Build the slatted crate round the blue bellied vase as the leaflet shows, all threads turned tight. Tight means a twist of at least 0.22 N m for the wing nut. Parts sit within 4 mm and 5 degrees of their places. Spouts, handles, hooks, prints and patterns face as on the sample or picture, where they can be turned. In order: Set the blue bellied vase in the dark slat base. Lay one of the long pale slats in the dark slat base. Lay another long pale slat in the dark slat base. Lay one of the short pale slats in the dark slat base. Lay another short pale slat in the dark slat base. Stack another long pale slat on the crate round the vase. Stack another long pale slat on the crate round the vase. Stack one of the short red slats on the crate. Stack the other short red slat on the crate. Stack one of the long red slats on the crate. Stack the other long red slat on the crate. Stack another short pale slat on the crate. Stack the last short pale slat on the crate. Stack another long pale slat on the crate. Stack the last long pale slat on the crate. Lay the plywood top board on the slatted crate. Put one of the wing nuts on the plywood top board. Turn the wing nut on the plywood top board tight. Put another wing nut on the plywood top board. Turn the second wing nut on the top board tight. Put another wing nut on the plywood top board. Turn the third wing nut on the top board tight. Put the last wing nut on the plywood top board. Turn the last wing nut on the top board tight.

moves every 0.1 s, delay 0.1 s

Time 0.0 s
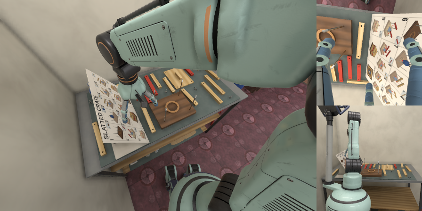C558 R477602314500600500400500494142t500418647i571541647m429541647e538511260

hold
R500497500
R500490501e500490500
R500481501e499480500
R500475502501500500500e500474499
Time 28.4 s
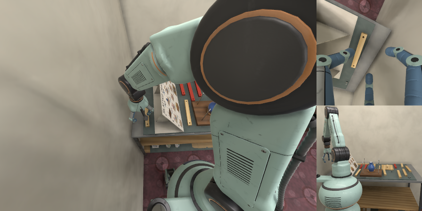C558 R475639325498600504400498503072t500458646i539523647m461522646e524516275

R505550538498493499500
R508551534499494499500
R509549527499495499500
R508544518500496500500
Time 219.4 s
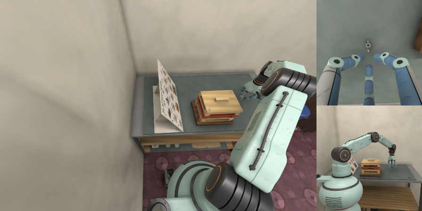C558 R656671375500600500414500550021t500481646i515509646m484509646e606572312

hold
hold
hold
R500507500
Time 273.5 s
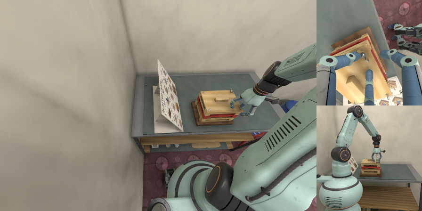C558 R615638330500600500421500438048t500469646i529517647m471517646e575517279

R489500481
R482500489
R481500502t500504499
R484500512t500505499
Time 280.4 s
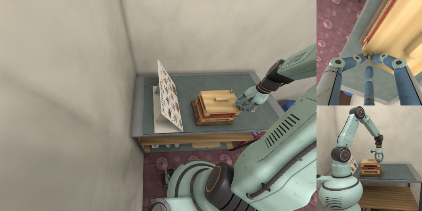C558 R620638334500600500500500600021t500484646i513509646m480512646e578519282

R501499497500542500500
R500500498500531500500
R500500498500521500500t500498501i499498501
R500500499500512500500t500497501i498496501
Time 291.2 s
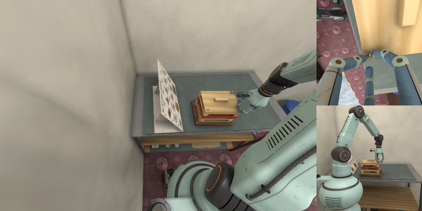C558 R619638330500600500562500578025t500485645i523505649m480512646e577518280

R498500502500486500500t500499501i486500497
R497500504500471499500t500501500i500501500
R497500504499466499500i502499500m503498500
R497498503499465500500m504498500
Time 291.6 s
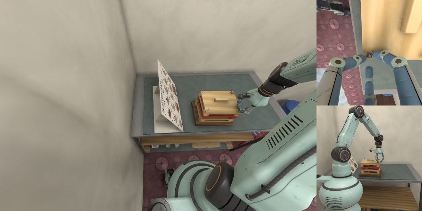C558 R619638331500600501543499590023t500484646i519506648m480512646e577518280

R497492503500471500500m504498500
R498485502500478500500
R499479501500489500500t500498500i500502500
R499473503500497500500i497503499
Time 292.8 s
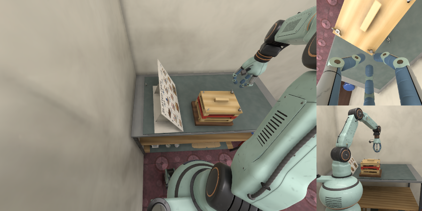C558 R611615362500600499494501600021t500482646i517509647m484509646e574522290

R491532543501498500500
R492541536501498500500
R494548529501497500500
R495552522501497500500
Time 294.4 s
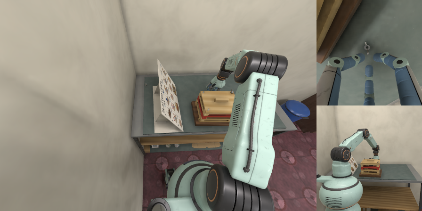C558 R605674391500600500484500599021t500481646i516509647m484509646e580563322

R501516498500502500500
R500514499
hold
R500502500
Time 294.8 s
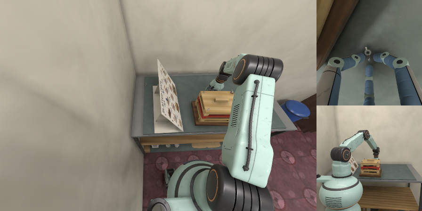C558 R605680390500600500486500599021t500481646i516509647m484509646e581566323

hold
hold
Rt500503501i497499500
Rt500506499i494497497
hold
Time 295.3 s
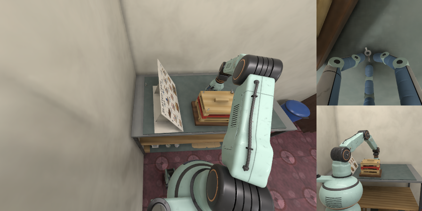C558 R605680390500600500486500599021t500482647i516509647m484509646e581567323

Rt500508497i494497497
Rt500507498i495497497
Rt500506498i495497497
Rt500506498i495497497
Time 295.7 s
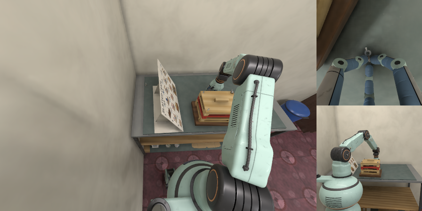C558 R605680390500600500486500599010t500490645i509506643m484509646e581567323

Rt500506498i495496497
hold
Ri496495497
hold
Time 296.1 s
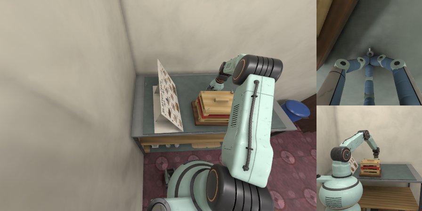C558 R605680390500600500486500599007t500493644i507506643m484509646e581567323

hold
R500496500
R500492500
R500488500
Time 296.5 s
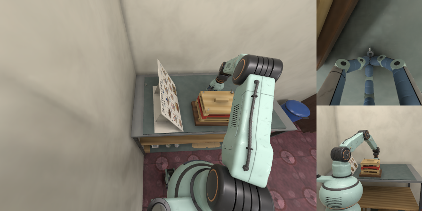C558 R605680390500600500486500599007t500493644i507506643m484509646e581566323

R498485501500499500500
R491483507500493500500
R482482514499486500500
R471480521499476499500
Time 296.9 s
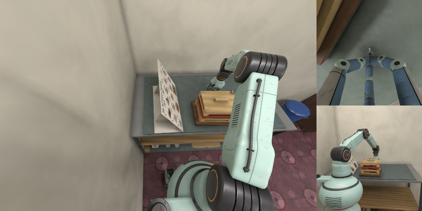C558 R604673391500600500482500598007t500493644i507506643m484509646e579563322

R464478524499467499500
R462476522499462499500
R463476518500460499500
R466476512500460499500
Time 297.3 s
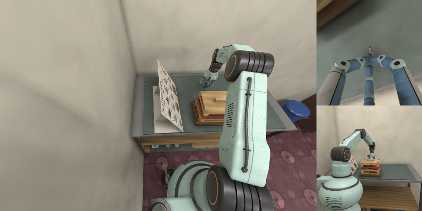C558 R589664400501600499440502580007t500493644i507506643m484509646e571563325

R466476507500459498500
R469475502501459498500
R472474495501460499500
R475473487500460499500
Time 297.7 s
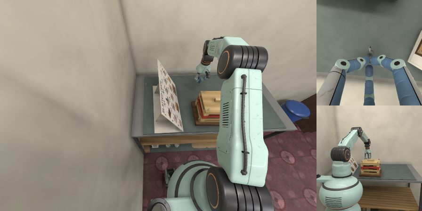C558 R575653404504600501405503531007t500493644i507506643m484509646e562557323

R479474480500460499500
R484475473501460499500
R490477468501460499500
R495478463501460499500
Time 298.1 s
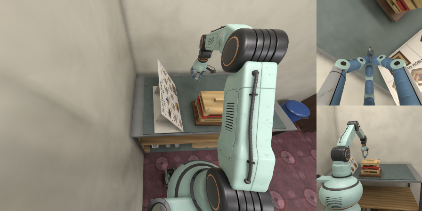C558 R566642396504600505405505470007t500493644i507506643m484509646e557541314

R500481459501461500500
R504484455500462500500
R507487453500465499500
R508493461500474500500
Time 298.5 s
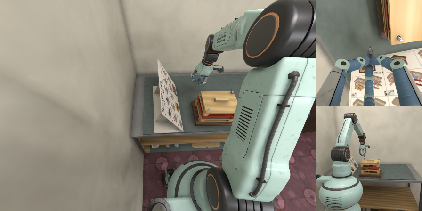C558 R565633378500600509438507422007t500493644i507506643m484509646e557526298

R506499472500484500500
R504501486500492500500
hold
R500500500499500500500
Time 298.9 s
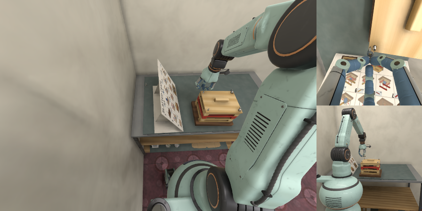C558 R567631365498600510462508408007t500493644i507506643m484509646e558519289

hold
R500500500500500499500
R500503496500498497500
R499505493500496495500
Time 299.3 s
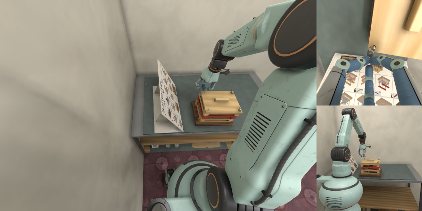C558 R568631365498600509462508408007t500493644i507506643m484509646e558519289

R499506495500497496500
R500505499
R501505500
R501505500
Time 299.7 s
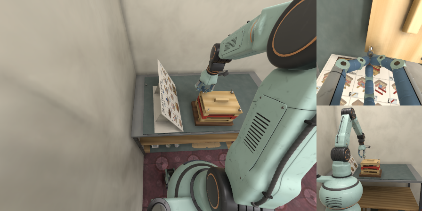C558 R567634363503600509466510406007t500493644i507506643m484509646e557519289

R501505500
R501504500
hold
hold
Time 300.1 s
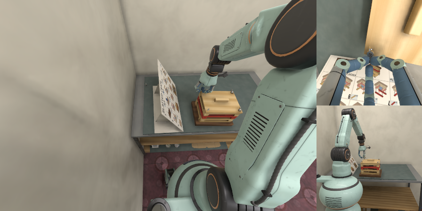C558 R568636363503600509466510406007t500493644i507506642m484509646e557519290

R500503500
R500504500
hold
hold
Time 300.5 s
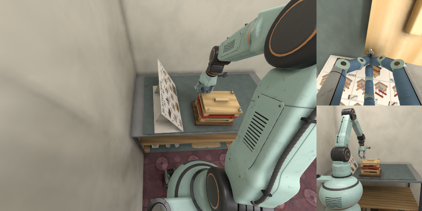C558 R568636363503600509466510406007t500494644i506507642m484509646e557520290

hold
R501500501500504503500
R502499501499508507500
R502499501499510509500
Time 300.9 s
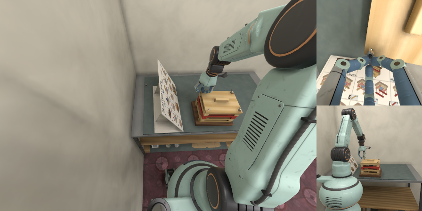C558 R568636364502600509463509407007t500493644i506507642m484509646e558520290

R501498502499509509500
R501499501500506505500
R500501500
R500502499
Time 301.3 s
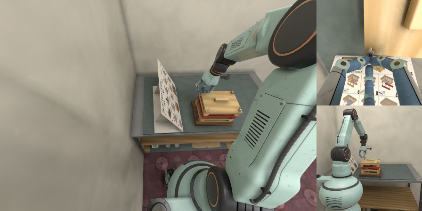C558 R568636364492599508451503413007t500493645i507506642m484509646e560520291

R500503500
hold
hold
hold
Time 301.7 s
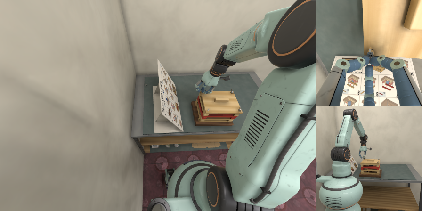C558 R568637364492599509451503413007t500493645i507506642m484509646e560521291

R500503500
R500505500
hold
hold
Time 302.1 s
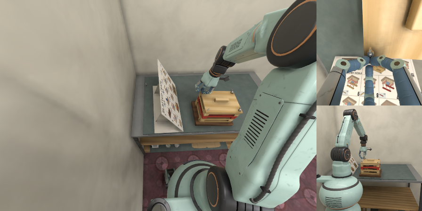C558 R568638364492599509451504413007t500493645i507506642m484509646e560521292

hold
R501500500499499500500t500503498i498496498
R501500500499498499500t500501499i499499499
R501499500497497497500t500499500i501501500m499501500
R501498500496495495500t500497500i503501500m497502500
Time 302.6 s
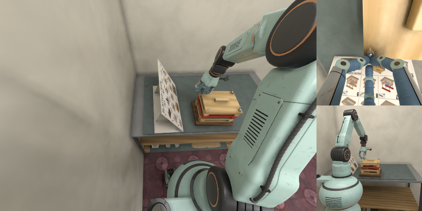C558 R568638364492599508453503412007t500493645i506507642m484509646e560521292

R500498501495494495500t500495500i505502500m495503500
R501499500495495495500t500477501i519509503m486508500
R509499496t500477501i519509503m488507500
R515500491499499499500t500482501i515507503m493504500
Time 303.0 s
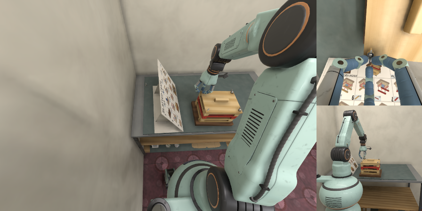C558 R569637364499600500459500409020t500485645i512509643m479512646e559523294

R514500483i508503502
R507500477
R496500477
R487500481t500501500
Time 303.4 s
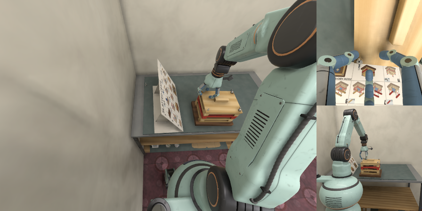C558 R573637357500600500460500408049t500466646i527516646m471517646e560520290

R481500490500500500500i501500500
R478500500
R482500511t500504500
R489500519
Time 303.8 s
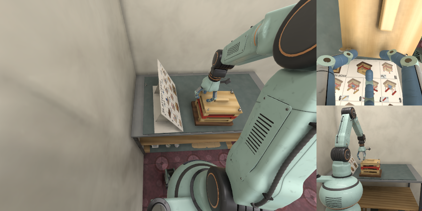C558 R567637353500600500460500408051t500465647i528516646m471517646e557518287

R500501521
R510501518
R517501509t500496501
R521501499t500494501
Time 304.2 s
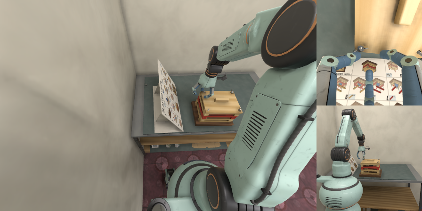C558 R566637360500600500460500408046t500473646i528516646m471517646e558521292

R517500488t500493501
R510500480
R499500479
R490500483
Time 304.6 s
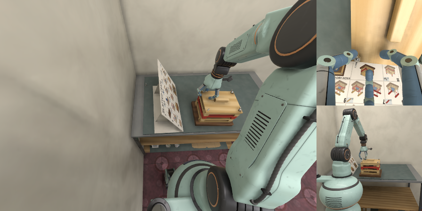C558 R573637356500600500461500408052t500463647i528516646m471517646e560519289

R483500492t500503499
R480500502t500505499
R484500513t500506499
R490500521t500505499
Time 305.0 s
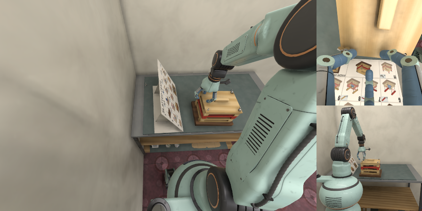C558 R567638352500600500460500408052t500463647i528516646m471517646e557518287

R501500522
R509501518
R509501511t500496501
Rt500494502
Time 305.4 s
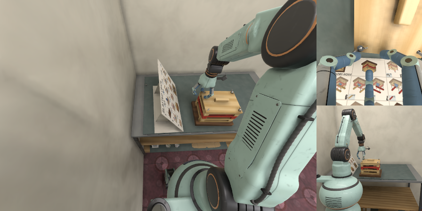C558 R566638359500600500460500408046t500472645i528516646m471517646e557521292

Rt500494502
Rt500494502
Rt500494502
hold
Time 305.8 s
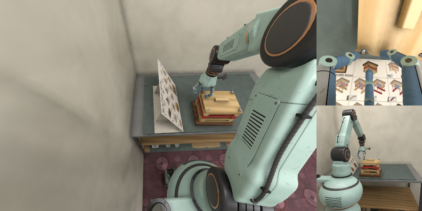C558 R567638360500600500460500408048t500469646i528516646m471517646e558521292

R506500500
R514500497
R517500491
R513500484
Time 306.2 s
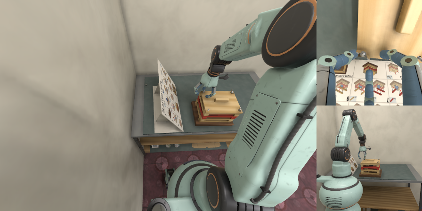C558 R570638360500600500460500408051t500465648i528516646m471517646e559521292

R504500480t500501499
R494500479t500503498
R486500486t500505498
R480500497t500506498
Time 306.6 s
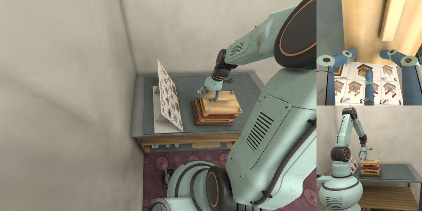C558 R572638353500600500460500408053t500461648i528516646m471517646e559518287

R481500508t500507499
R486500517t500506499
R495500522t500503500
R506501522
